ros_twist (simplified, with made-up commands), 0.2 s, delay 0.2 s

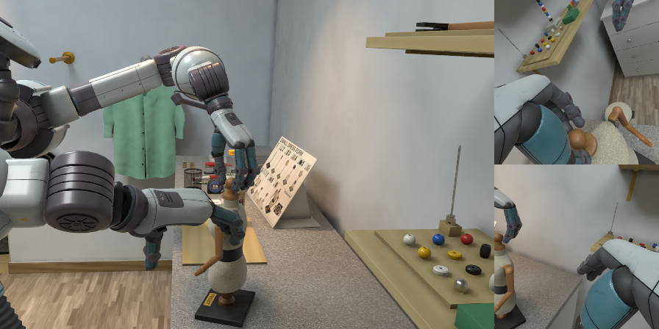R 679 -447 323, 9 52 -85, 88 35 31, 119, tips 21 -14 152, 30 130 154, 6 130 155. L 712 -110 341, 0 0 -100, -76 65 1, 36, tips 23 -30 153, 34 -86 155, 8 -86 154. Base. Camera 804 -1164 660, -5 97 -25, 100 7 5

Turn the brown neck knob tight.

right_twist: {linear: {x: 0.000, y: 0.000, z: 0.000}, angular: {x: 0.00, y: 0.00, z: 0.00}}
right_gripper: {position: 0.119}
right_thumb: {thumb_x: 0.000, thumb_y: 0.000, thumb_z: 0.000}
right_index: {index_x: 0.000, index_y: 0.000, index_z: 0.000}
right_middle: {middle_x: 0.000, middle_y: 0.000, middle_z: 0.000}
left_twist: {linear: {x: 0.000, y: 0.000, z: 0.000}, angular: {x: 0.02, y: 0.00, z: 1.78}}
left_gripper: {position: 0.037}
left_thumb: {thumb_x: 0.000, thumb_y: 0.000, thumb_z: 0.000}
left_index: {index_x: 0.000, index_y: 0.000, index_z: 0.000}
left_middle: {middle_x: 0.005, middle_y: 0.001, middle_z: 0.000}
cmd_vel: {linear: {x: 0.000, y: 0.000}, angular: {z: 0.00}}
